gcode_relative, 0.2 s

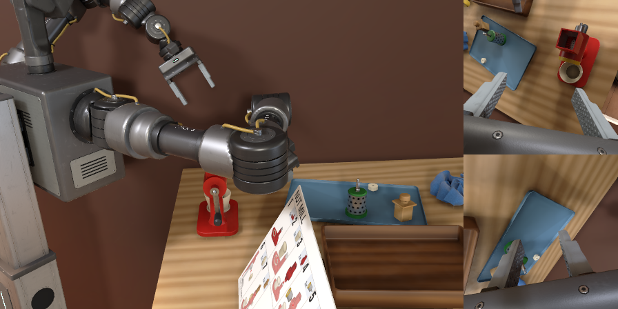R 453 -431 212, 55 27 -79, 14 90 40, 46. L 426 -149 392, 16 -52 -84, -63 60 -50, 84. Base. Camera -489 -1133 769, 67 63 -40, 67 -74 -4

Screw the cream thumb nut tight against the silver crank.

T1 G91 G1 X0.8 Y0.9 Z0.6 A-0.3 B0.0 C0.5 S45.6
T2 G91 G1 X0.4 Y0.5 Z-0.1
M100 (base) 0.0 0.0 5.4
